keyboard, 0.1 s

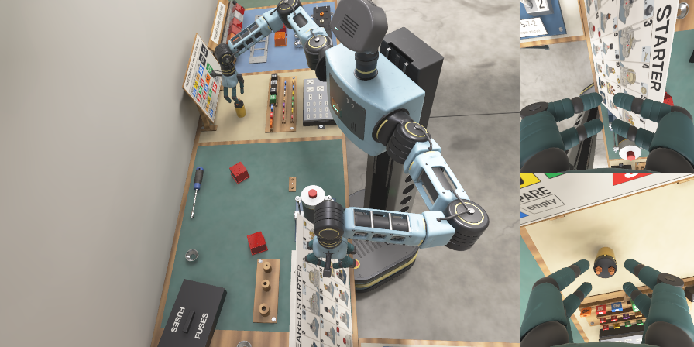R -304 1232 1341, 0 100 0, 30 0 95, 44, tips 18 -31 131, 19 30 131, -19 30 131, -19 -30 131. L 25 1043 458, 0 100 0, -98 0 18, 11, tips 19 14 109, 19 -14 109, -19 -13 109, -19 13 109. Base. Camera 2124, -13 80 59, 99 16 0

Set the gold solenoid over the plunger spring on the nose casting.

R> d1 f7 s2 i1 e1
